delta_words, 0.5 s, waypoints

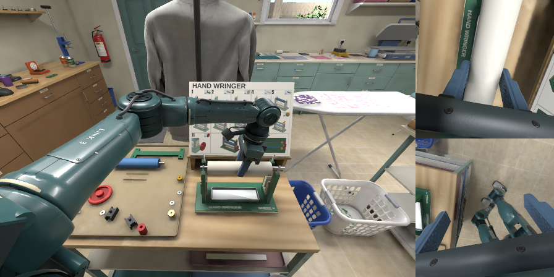R 391 222 90, 0 100 0, 42 0 -91, 110. L 107 406 387, -20 98 0, 2 1 100, 44. Base. Head 21 36. Camera 577, 0 60 80, 100 0 0

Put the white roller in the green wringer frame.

R near 1 L down 48 near 1 tipaway 1 close 10 B500500500
